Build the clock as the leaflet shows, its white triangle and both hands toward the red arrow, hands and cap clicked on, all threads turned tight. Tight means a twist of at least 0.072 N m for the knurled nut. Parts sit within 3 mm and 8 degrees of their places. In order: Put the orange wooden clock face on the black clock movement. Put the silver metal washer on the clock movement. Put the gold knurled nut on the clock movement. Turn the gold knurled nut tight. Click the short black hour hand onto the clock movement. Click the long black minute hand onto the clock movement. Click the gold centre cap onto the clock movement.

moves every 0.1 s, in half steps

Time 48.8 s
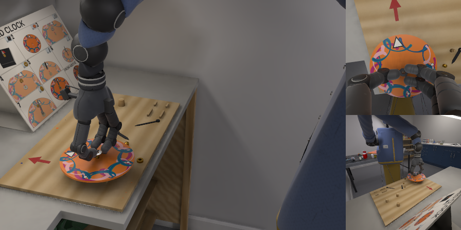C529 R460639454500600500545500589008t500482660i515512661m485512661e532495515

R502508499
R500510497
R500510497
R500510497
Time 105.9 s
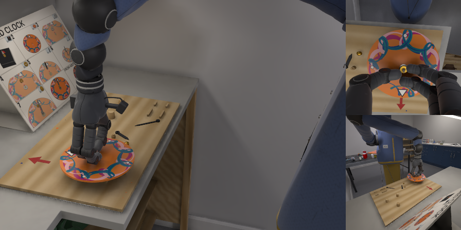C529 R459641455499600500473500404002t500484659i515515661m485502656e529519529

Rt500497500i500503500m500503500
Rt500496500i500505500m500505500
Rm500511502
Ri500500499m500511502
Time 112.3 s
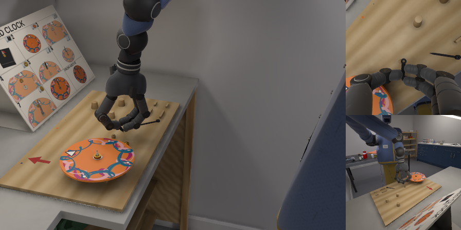C529 R470643491483598504588514545002t500486658i515511660m485511659e554499545

R490468465493560536500e523506523
R489468463487560533500e514506517
R486470463482562526500e505512514
R486472463478562520500e499514508
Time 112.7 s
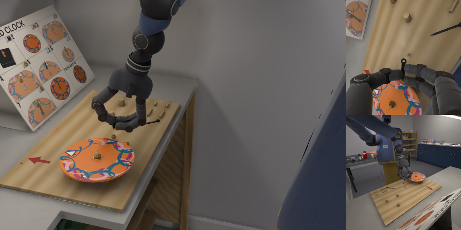C529 R467637484464593507593536502002t500486658i515511660m485511659e557499548

R485474461474562512500e494512502
R483474462473564508500
R482476461471564505500
R484480459471564505500
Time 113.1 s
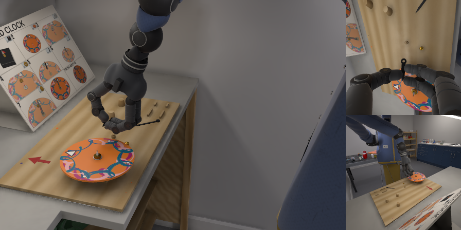C529 R463632476461592505580536453002t500486658i515511660m485511659e555501547

R485482461471564502500e481518495
R482482461472562499500e479514489
R480484462472562494500e473516485
R480486462475562487500e467518480
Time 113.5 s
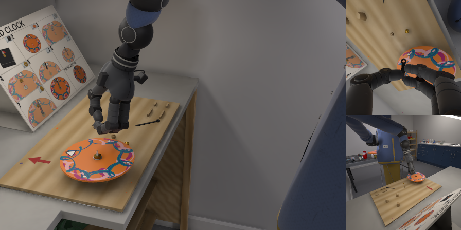C529 R460629469465594503550521416002t500486658i515511660m485511659e550504545

R481490462476562478500e459518471
R482494464479560473500
R483496465485560468500
R483500468489558466500
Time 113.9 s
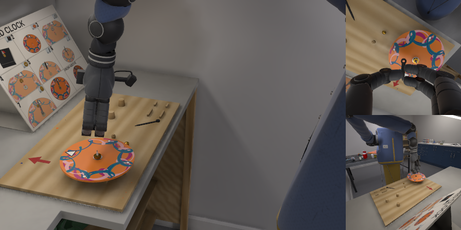C529 R456628462486599501511503401002t500486658i515511660m485511659e540508537

R483506468492552471500
R486514473496546475500e454512447
R490524477499538486500e466496450
R491530482501530494500e477504470
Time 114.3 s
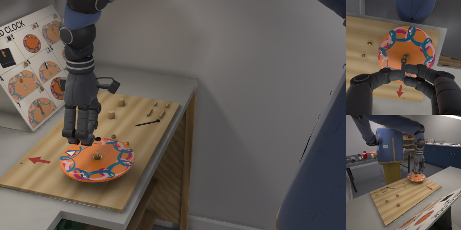C529 R454632457500600500479500402002t500486658i515511660m485511659e531510526

R497528490500516500500e485518491
R499520496500506500500
R502510499
hold
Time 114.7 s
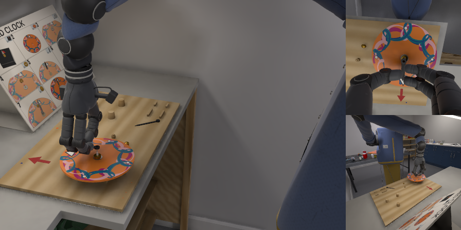C529 R453636456501600500474500403002t500486658i515511660m485511659e529513525

hold
R500498497
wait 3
R500500497
R499504496500502500500
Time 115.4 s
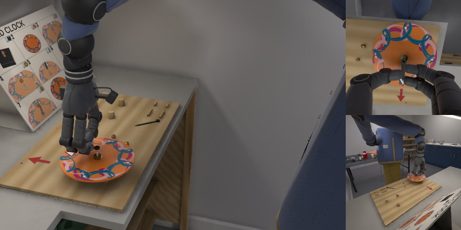C529 R453636456501600500474500403002t500486658i515511660m485511659e529513525

R499508496
R500508497500502500500
R502508496
R502510496
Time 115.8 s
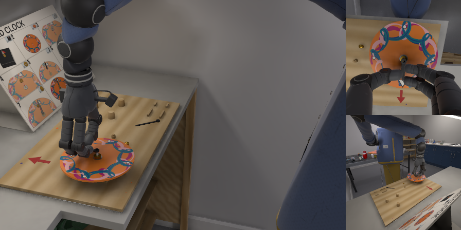C529 R453638456501600500473500404002t500486658i515511660m485511659e528514525

R502510499
R500508500t500503499i500496498m500498500
R500506500
R500502497
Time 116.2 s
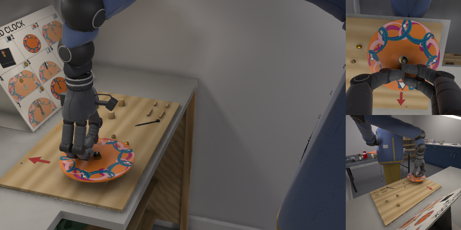C529 R453640456501600500473500404002t500486658i515511660m485511660e527516525

hold
hold
hold
Rt500502499i500498499m500499500
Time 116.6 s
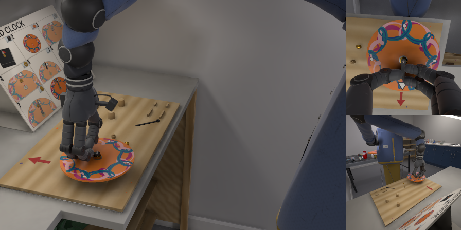C529 R453640456501600500473500404002t500486659i515511660m485511660e527516525

Rt500501500i500499500m500499500
Rt500498500i500502500m500502500
Rt500497500i500503500m500503500
R500496497t500495500i500506500m500506500
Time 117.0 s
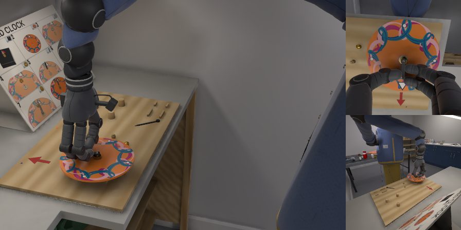C529 R453640456501600500473500404006t500484659i515513660m485513660e527516525

R502494499
R502494499t500498500
R503494498
R512496496498500501500
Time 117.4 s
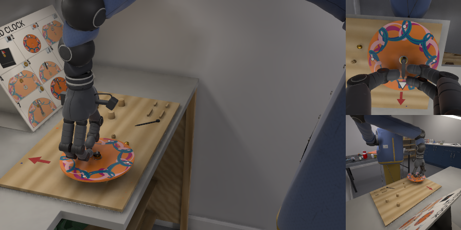C529 R454640456501600500473500404013t500481659i515517660m485517660e528515525

R522496493495500504500
R532498493492500503500
R537498489491500502500
R531498491494500502500
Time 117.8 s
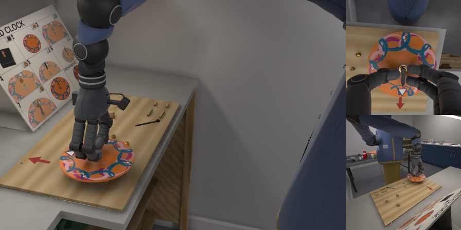C529 R460640454498600495473494404013t500481659i515517660m485517660e532517532

R522498493496500501500
hold
hold
R500500497500498500500
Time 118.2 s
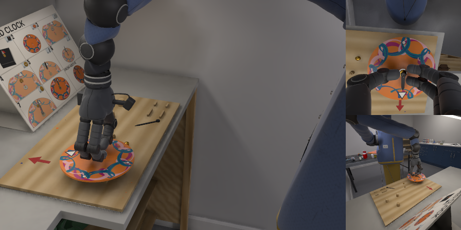C529 R462640454498600493473493404013t500481659i515517660m485517660e533518535

Re500496497
R502498496
hold
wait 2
Rt500506500i500495500m500495500
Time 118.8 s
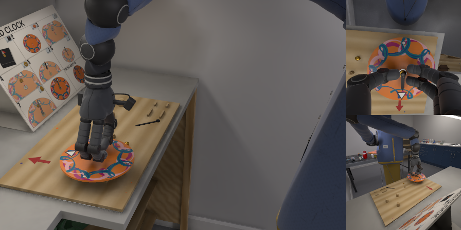C529 R462640454498600493474493404013t500481659i515517660m485517660e534517534

R500496497
Rt500506500i500495500m500494500
R500498497500498500500t500501500i500495500m500494500
Rt500499499i500495500m500499499
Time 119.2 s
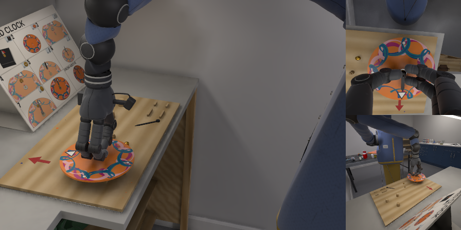C529 R462639454498600493474493404004t500486660i515511660m485513662e534516534

R500498497500498500500t500502498i500499499m500497498
Rt500508495i500496497m500494495
Rt500512493i500494495m500490494
R500500497t500513492i500492495m500488493
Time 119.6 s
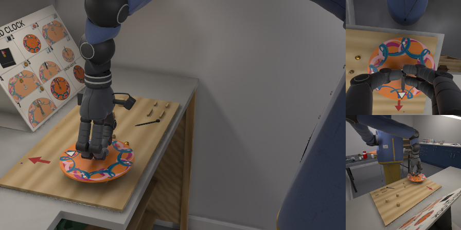C529 R462639454498600493475493403001t500487659i515506658m485514661e534516534

Rt500513492m500486492
R500502497m500485492
Ri500498500
Rm500484492
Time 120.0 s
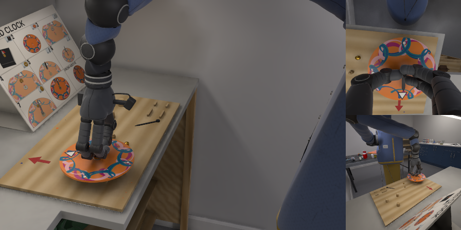C529 R462640454498600493475493403000t500487659i515501656m485514662e534517534

hold
hold
R501502494502508499500
R501502494502516499500
R499502496500514500500
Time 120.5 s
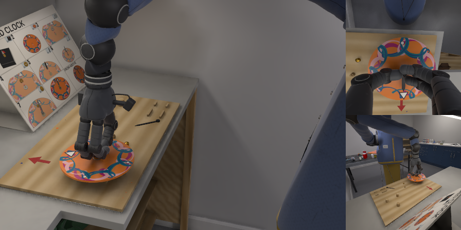C529 R462640454498600494469493405000t500487659i515501656m485514662e533517534

hold
hold
R501504494
R501506494
